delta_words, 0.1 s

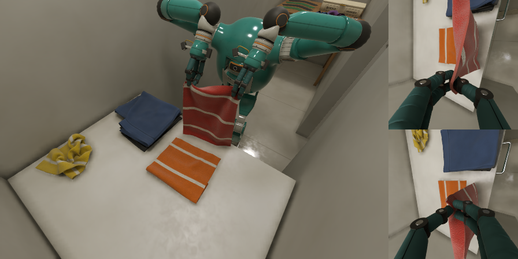R -6 402 587, -28 85 -44, 45 52 73, 0, tips 0 -8 146, 12 7 146, -12 8 146. L 160 383 494, -36 86 -37, 45 51 73, 0, tips 0 4 146, 12 -5 148, -12 -3 146. Base. Camera 1490, 2 76 65, 100 -2 0

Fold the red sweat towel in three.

R left 2 down 15 near 4 tipaway 0t500529482i500479489m500479489 L left 3 down 15 near 4 tipaway 0t500472481i500524486m500522487 B500500500
